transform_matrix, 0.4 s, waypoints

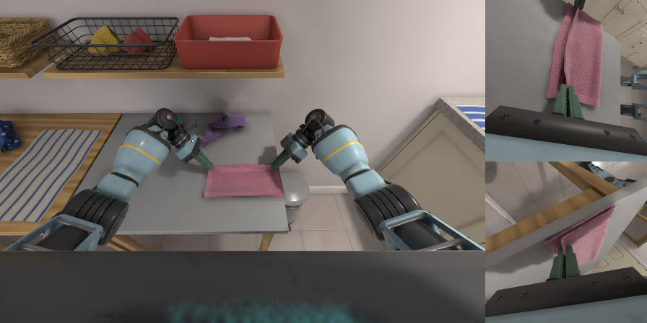R 542 -117 33, -25 61 -75, -95 -1 30, 3. L 535 120 41, -24 -62 -75, -95 -1 31, 3. Base. Head 0 52. Camera 130 0 581, 62 0 -79, 0 -100 0
right matrix: -0.179 -0.953 -0.246 0.542 -0.791 -0.010 0.612 -0.117 -0.585 0.304 -0.752 0.033; gripper: 0.003
left matrix: 0.196 -0.951 -0.241 0.535 -0.787 -0.006 -0.617 0.120 0.585 0.310 -0.749 0.041; gripper: 0.003
base: 0.000 0.000 0.000
head: 0.000 0.906

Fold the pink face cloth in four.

right matrix: -0.187 -0.952 -0.241 0.545 -0.790 -0.001 0.614 -0.117 -0.584 0.305 -0.752 0.029
left matrix: 0.196 -0.950 -0.241 0.542 -0.787 -0.006 -0.617 0.119 0.585 0.311 -0.749 0.035; gripper: 0.000
